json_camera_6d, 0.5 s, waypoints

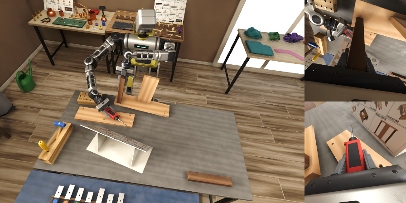R -311 100 1319, 65 75 11, -60 60 -53, 42. L -209 -128 1189, -27 83 48, 96 23 13, 36. Base. Camera 1921, 8 -62 -78
{"right": {"position": [-0.311, 0.100, 1.319], "rotation": [0.462, -0.281, -0.841, -0.603, 0.595, -0.531], "gripper": 0.042}, "left": {"position": [-0.209, -0.128, 1.189], "rotation": [-0.001, -0.502, 0.865, 0.964, 0.229, 0.134], "gripper": 0.036}, "base": [0.000, 0.000, 0.000]}

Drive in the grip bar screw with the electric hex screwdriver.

{"right": {"position": [-0.311, 0.099, 1.318], "rotation": [0.461, -0.283, -0.841, -0.603, 0.595, -0.531], "gripper": 0.032}, "left": {"position": [-0.261, -0.097, 1.237], "rotation": [0.071, -0.489, 0.869, 0.988, 0.156, 0.006], "gripper": 0.000}, "base": [0.000, 0.000, 0.000]}
